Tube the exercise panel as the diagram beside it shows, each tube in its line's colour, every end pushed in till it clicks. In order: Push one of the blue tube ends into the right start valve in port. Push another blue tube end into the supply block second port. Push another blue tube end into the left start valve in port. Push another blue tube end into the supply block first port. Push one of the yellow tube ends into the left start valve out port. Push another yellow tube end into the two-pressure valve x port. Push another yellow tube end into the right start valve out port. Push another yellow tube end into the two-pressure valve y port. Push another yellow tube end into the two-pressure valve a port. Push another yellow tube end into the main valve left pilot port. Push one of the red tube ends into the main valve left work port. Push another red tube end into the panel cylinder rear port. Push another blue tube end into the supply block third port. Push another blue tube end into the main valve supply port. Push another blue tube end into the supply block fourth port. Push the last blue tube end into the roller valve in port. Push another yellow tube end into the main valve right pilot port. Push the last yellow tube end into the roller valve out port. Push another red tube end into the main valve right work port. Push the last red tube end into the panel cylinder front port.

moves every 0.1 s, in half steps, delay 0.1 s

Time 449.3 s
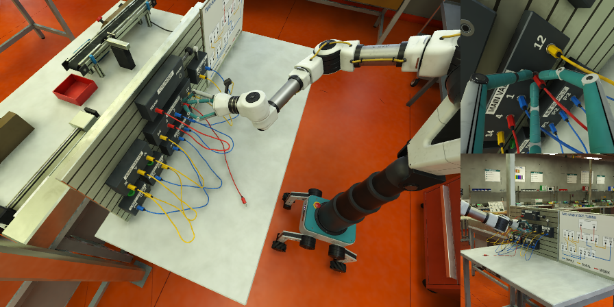C561 R460671400413533537531594487013t500484699i510503696m488501696e594642430

Rm503503500
hold
Rm504503499
Ri497501499
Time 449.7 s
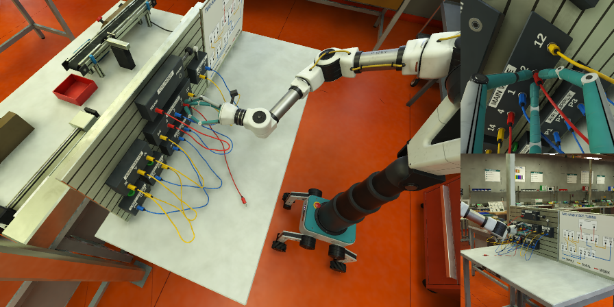C561 R461672399408513537512599495014t500484699i511502697m488502697e597648428

Rm504502499
Ri496502499
Ri495502499m504500499
Rm504499499
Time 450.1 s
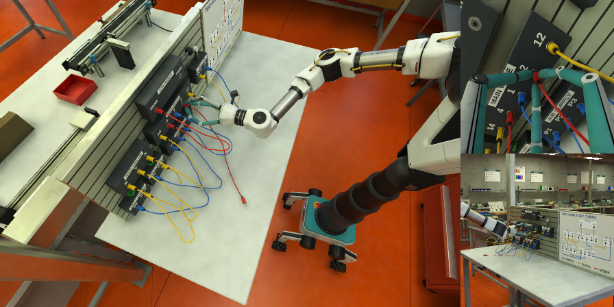C561 R461672399408513537512599495014t500484699i512502697m489505697e597648428

Ri495501498
hold
Ri495499498m504498499
Rt500503501i504505503m497505503
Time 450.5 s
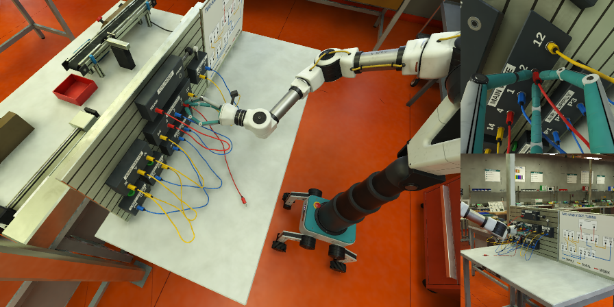C561 R461672399408513537512599495013t500484699i510505696m489504697e597648428

Rt500504500i505504503m496505503
Rt500505500m496504502
Rt500505498i495496499m506497498
R499496497501500498500t500512495i483490494m518490494
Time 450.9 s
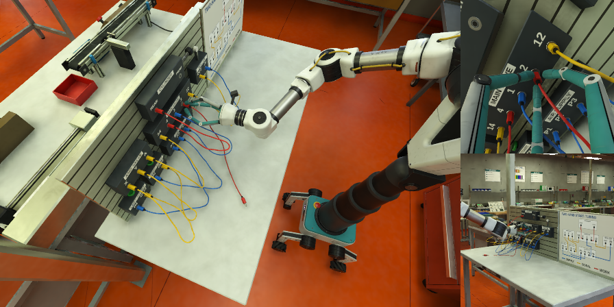C561 R461672399408513537512599495017t500488700i514509699m486508699e597648428

R498496499t500521491i473484488m528484488
R496496500t500524489i471483485m530483485
R489496502t500523490
R483496504
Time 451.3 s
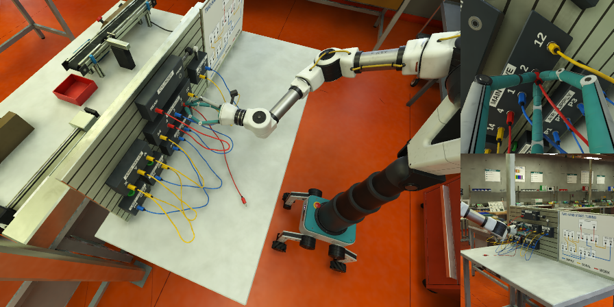C561 R461672399408514537513599495007t500492698i509505698m491506698e597647428

R479496508
R472496511
R469496511
R469496511
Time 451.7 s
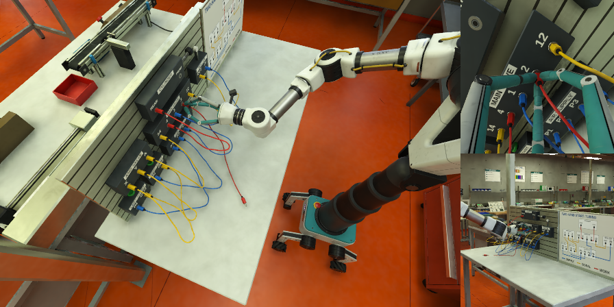C561 R460672399408514537513599495006t500493697i509506697m492507697e596647427

R477498509
R483500508
R492500505
R502500501
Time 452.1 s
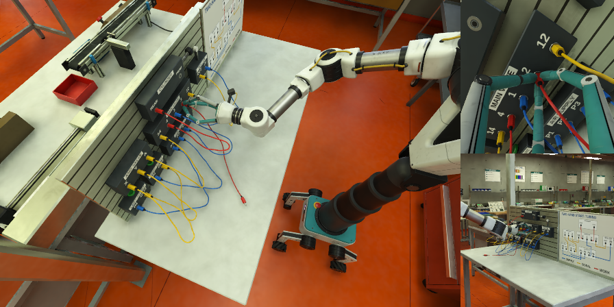C561 R459671400408514536513599495006t500494696i510506698m493507697e596647426

R506502499
R509502496
hold
hold
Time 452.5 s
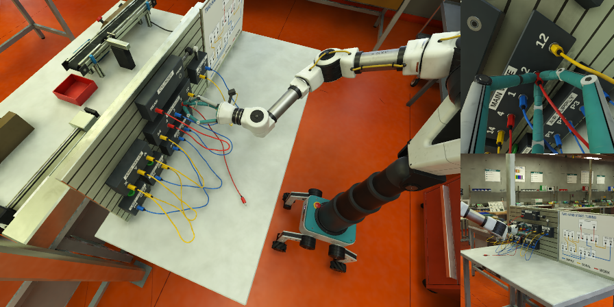C561 R459672400408514537513599495006t500493697i509505698m492507698e596647427

hold
R502496497
hold
hold
hold
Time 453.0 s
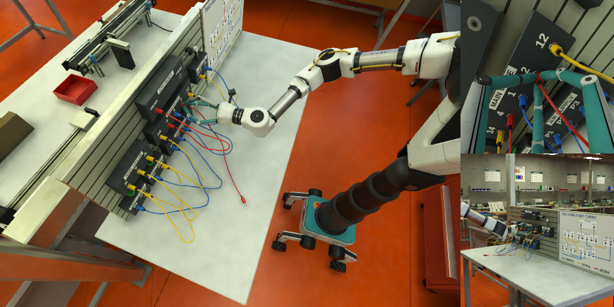C561 R459672400408514537513599495006t500493697i509505698m492507698e596647427

Rt500521492i472484486m527482486
Rt500512495i481489491m518487491
Rt500496500i498499498m501497498
Rt500484502i510506501m489505501
Rt500483503i512508502m487506502
Rt500487502i512507502m487507502
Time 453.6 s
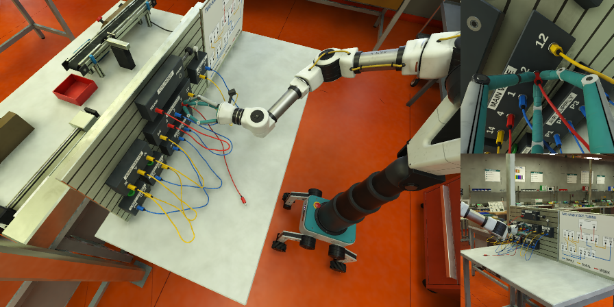C561 R459672400408514537513599495013t500487698i511506697m489507697e596647427

Rt500496501i504502501m495503501
Rt500501500m499500500
R504498498t500501500
R513494494
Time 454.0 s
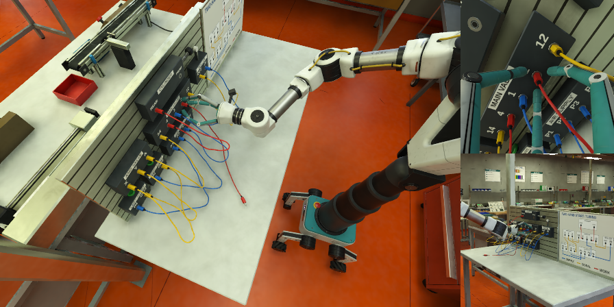C561 R459672400408514537513599495038t500475700i522512700m478513699e596647427

R523488491
R538480484
R552472478498502499500
R567474469495502492500
